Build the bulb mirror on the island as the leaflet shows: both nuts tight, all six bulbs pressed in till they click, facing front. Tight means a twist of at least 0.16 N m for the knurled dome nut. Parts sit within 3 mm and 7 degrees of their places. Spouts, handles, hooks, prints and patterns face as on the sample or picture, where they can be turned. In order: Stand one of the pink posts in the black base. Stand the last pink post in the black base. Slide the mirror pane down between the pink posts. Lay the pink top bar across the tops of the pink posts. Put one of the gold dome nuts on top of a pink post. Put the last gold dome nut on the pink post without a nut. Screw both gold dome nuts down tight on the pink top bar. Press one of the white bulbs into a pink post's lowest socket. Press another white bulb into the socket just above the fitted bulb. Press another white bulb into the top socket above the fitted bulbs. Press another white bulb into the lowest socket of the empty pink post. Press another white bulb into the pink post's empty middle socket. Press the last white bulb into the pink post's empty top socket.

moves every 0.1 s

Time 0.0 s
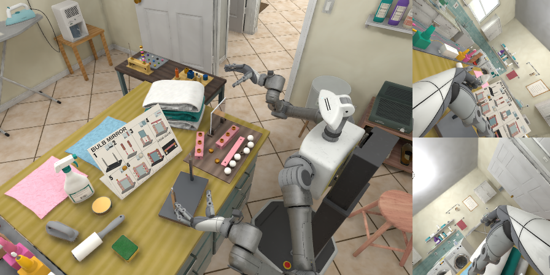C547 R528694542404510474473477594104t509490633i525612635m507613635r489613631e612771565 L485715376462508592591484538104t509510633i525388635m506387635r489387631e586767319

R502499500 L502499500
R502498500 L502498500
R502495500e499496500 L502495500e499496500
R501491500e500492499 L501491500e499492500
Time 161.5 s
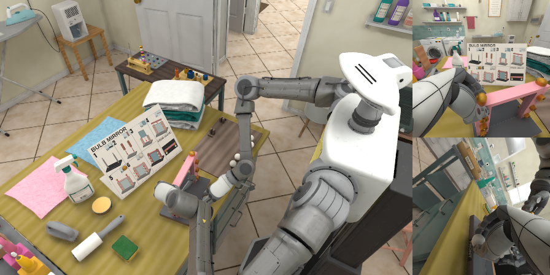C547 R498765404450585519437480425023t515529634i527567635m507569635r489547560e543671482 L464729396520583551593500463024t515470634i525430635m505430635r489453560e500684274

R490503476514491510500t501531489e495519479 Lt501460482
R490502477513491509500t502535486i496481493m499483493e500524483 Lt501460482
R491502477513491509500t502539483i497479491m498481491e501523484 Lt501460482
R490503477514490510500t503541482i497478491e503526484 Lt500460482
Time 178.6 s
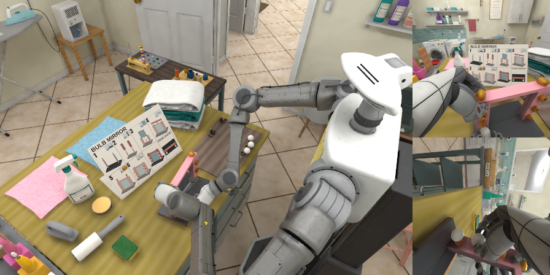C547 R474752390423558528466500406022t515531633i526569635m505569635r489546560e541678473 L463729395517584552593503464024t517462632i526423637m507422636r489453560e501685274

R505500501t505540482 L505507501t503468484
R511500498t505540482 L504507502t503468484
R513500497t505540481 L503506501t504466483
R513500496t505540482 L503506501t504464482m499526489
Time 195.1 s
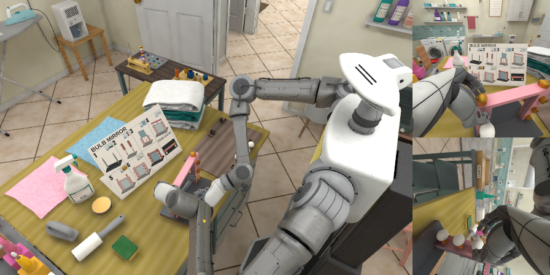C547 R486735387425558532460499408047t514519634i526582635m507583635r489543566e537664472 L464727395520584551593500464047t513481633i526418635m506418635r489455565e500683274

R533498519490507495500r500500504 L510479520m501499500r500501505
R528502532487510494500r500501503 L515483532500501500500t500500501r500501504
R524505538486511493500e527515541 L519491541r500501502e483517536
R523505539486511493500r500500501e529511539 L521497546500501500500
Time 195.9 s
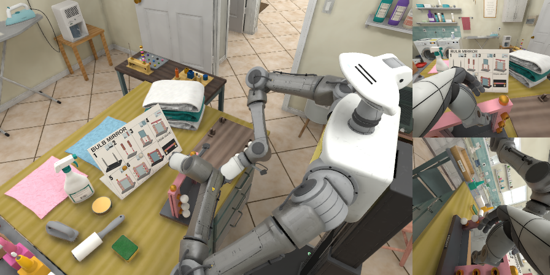C547 R507739414447582523434477429052t513517633i526584635m507585635r489543571e560674503 L477721427521584551592500462050t513482634i525416636m507417635r489457571e488696304

R523505538485511493500e547505536 L516511531
R523506538485511493500e549502534 L511516521
R523506537486510493500 L507515513
R523505536486510493500 L504511506500501501500
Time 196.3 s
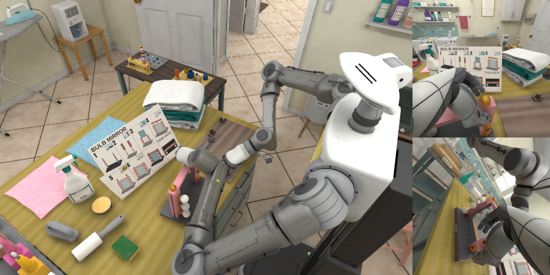C547 R517742430459590511421471446052t513517633i526584635m507585635r489543571e581676518 L481727437521584550592500461050t513482634i525416636m507417635r489457571e489703314

R523505537486511493500e555496525 L502506502
R523506538486511493500e554493521 L501501500500500500500
R523506538486511494500e555491518
R523506538485511494500e555490514 L501499499
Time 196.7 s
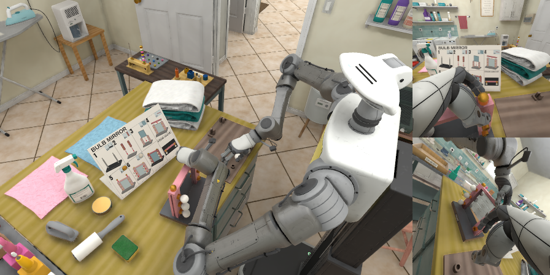C547 R527744445469595498411470465052t513517633i526584635m507585635r489543571e605673528 L482729438521584550592500461050t513482634i525416636m507417635r489457571e490704315

R523507537485510493500
R523507537486510493500
R522506538486511493500
R522506537486511493500
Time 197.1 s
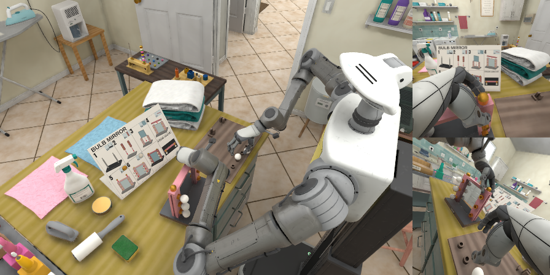C547 R537747461477596481404474486052t513517633i526584635m507585635r489543571e628669531 L482729438521584550592500461050t513482634i525416636m507417635r489457571e490704315

R522507537486511493500
R523507537486510494500
R523507537485510494500
R524507537485511493500
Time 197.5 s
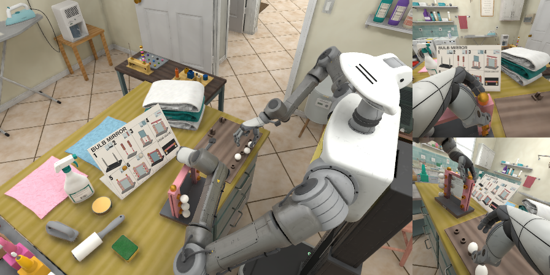C547 R546750477483592464402484505052t513517633i526584635m507585635r489543571e647667529 L482729438521584550592500461050t513482634i525416636m507417635r489457571e490704315

R523507537486511493500
R522509536487511494500
R521514532488510494500
R517517525490507495500
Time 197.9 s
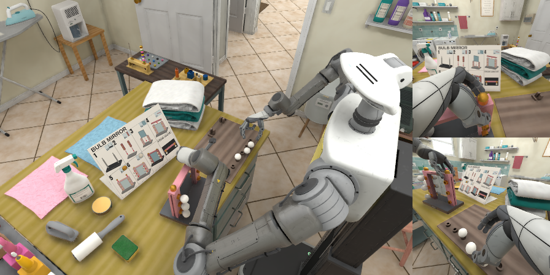C547 R555754492485585449403496522052t513517633i526584635m507585635r489543571e660668525 L482729438521584550592500461050t513482634i525416636m507417635r489457571e490704315

R509517514494504497500
R503514504498502499500
R501507499
hold
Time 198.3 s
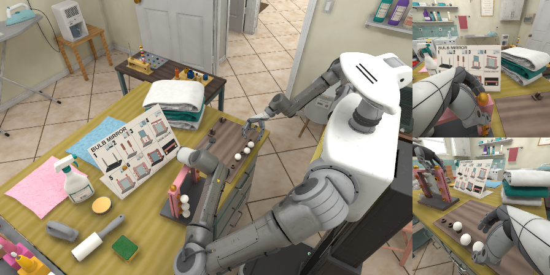C547 R558760496485582444403500526052t513517633i526584635m507585635r489543571e662672524 L482729438521584550592500461050t513482634i525416636m507417635r489457571e490704315

hold
hold
hold
hold
R499499498
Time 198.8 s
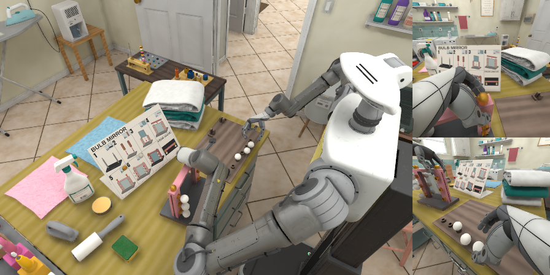C547 R558760496485582445404500526052t513517633i526584635m507585635r489543571e662672524 L482729438521584550592500461050t513482634i525416636m507417635r489457571e490704315

R499499497
hold
hold
R501505499i500499500 Lt500499500i500501500m500501500
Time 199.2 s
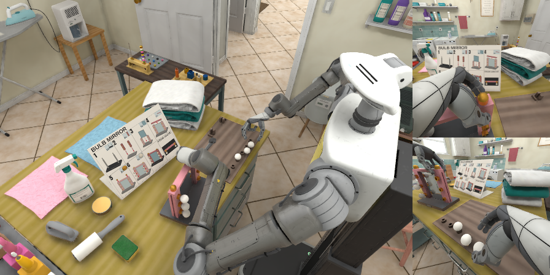C547 R557760495485582445404500526052t513517633i526584635m507585635r489543571e661672524 L482729438521584550592500461050t513482634i525416636m507417635r489457571e490704315

R501512499t501504501i500496500m500496500 L500499497t501495500i500504500m500505500
R501516498t501505501i500495500m500495500 Li500505500
R500516498i500496500m500495500 L500499497t501495500i500505500m500505500
R500515499t500504500m500498500 L501499498500499500500t501495500i500505500m500505500
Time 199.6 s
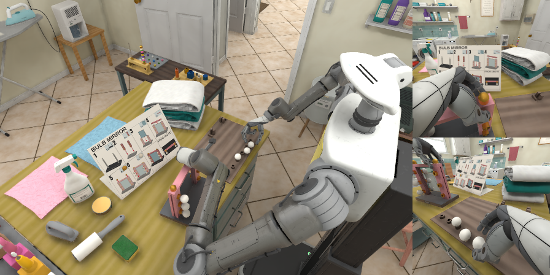C547 R557767495485582444403500526042t514521634i526579635m507580635r489543571e661678523 L482729437521584550592500461038t514477634i525422636m507423635r489457571e490704314

R500512498t501516497i499492499m500493498r500500498 L501499498i500505500m500505500
R501506499t500502499i500499500m500499500r499500500 Lt501496500i500505500m500505500
Rt499497500r500500501 Lt501495500i500505500m500505500
Rr500500501 Li500506500m500505500
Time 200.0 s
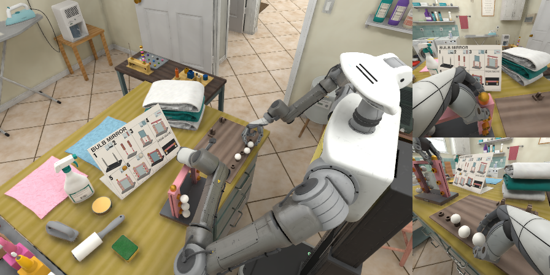C547 R558770495485582445403500526037t514525634i525578635m507578635r489543571e661681522 L482729437521584550592500462028t515472635i525428636m507428636r489457571e490704314

R500499498 Lt500500499i500506500m500501500
Lt501491498i500504499m499505498
Lt503473492i498511496m499513495r500500497
Lt505459483i497519492m499519491
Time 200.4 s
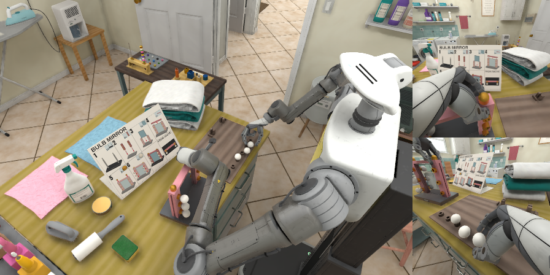C547 R557770495485582445404500526039t514523634i525578635m507578635r489543571e661681522 L482729438521584550592500462025t515471634i525430635m507430635r489457569e490704314

Rt500501500m500499500 Lt505456480i497521492m499521490r500500497
R500499499500499500500t501504500i500496500m500496500 Lt505457480i497522492m499522490r500500497
R499499500m500495500 Lt505457480r500500497
R498499500t501504500i500495500m500495500 Lt505457480r500500497
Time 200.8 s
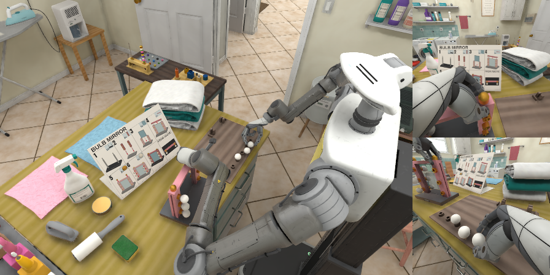C547 R557770495486582445403500525031t515527634i525574635m507574635r489543571e660680522 L482729437521584550592500462024t515470634i525430635m508430635r489456566e490704314

Rt500503500i500496500m500495500 Lt505457480r500499497
Rt500503500i500496500m500495500 Lt505457480r500499497
Rt500498500i500495500m500501500 Lt505457480r500499497
Ri500498500m500501500 Lt505457480
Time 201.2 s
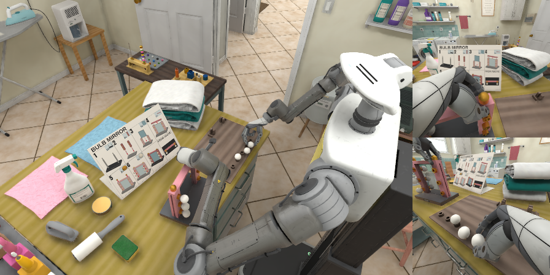C547 R557770495486582444403500525029t515526634i526570636m507572635r489543571e660680522 L482729437521584550592500462024t515470634i525430635m508430635r489455562e490704314

R501499499t501514497i499495499m500493498r500500499 Lt505457480r500499498
Rt503530491i498489496m499486495r500500497 Lt505457480
Rt503528491r500500497 Lt505457480r499498499
Rt503530489i498485495m499486494r500500497 Lt505457480
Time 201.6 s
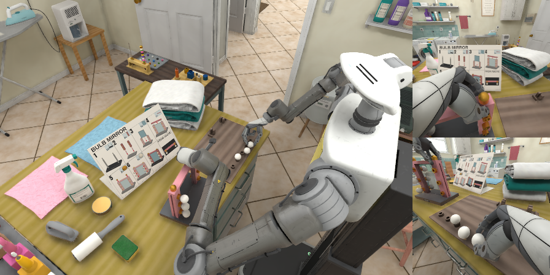C547 R557770495486582444403500525024t515531633i525570635m506570635r489543568e660680522 L482729437521584550592500462024t515470634i525430635m508430635r489454560e490704314

R501492498t503529490m500485494r500500497 Lt505457480
R501482498t502528490r500500497 Lt505457480
R500471498t502528490r500501497 Lt505457480
R498464497501499501500t502528490r500501497 Lt505457480
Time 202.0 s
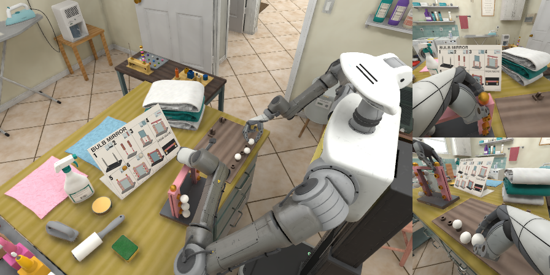C547 R557761495485582445403500525023t515531634i526570635m507570635r489544565e660675524 L482729437521584550592500462024t515470634i525430635m508430635r488453560e490704314

R493466490505496503500t503533487i498483494m499483493r500501497 Lt505457480
R488474482511492505500t504537484i497481493m499481491r500501497 Lt505457480
R484485477514490507500t504538483i497480493 Lt505457480
R483493475514489507500t504540482i497479492m499479490r500501498 Lt505457480
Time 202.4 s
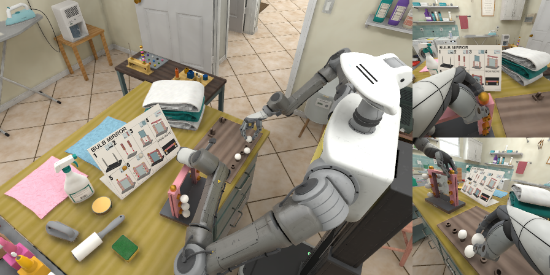C547 R551753488484589457402489513022t515531633i526570635m506570635r489545561e657667526 L482729437521584550592500462024t515470634i525430635m508430635r488453560e490704314

R483497474514489507500t504539482r500501499 Lt505457480
R483497475514489507500t504539482r500501499e471500508 Lt505457480
R483498474514489507500t504539482e468500508 Lt505457480
R483499475515490507500t504539482 Lt505457480
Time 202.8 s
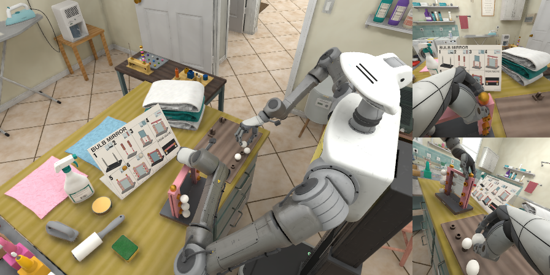C547 R544752479480594473403478494022t516532633i527569635m505570635r489546560e646668529 L482729437521584550592500462024t515470634i525430635m508430635r488453560e490704314

R484499474515490507500t503534485i496482493m500482491 Lt505457480
R484499475514489507500t501527490i497485495m501485493 Lt505457480
R484500475514489507500t501527490 Lt505457480
R484501474515489506500t501527490i498485495 Lt504457480
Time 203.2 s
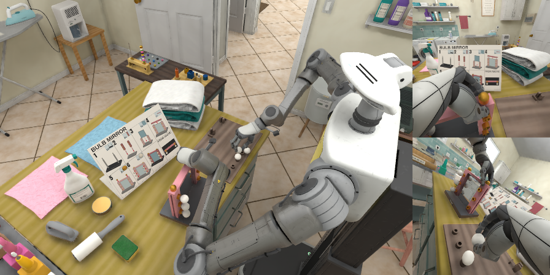C547 R537753469473596490408471474023t515531634i526570635m507570635r489546560e633670531 L482729437521584550592500462024t515470634i525430635m508430635r488453560e490704315

R484502475515489506500t501528490m499485494e459505500 Lt504457480
R484503475515490507500t502530488i497484494m499484493e460507498 Lt504457480
R484504475515490507500t502530488 Lt504457480
R484504474514489507500t502530489 Lt504457480
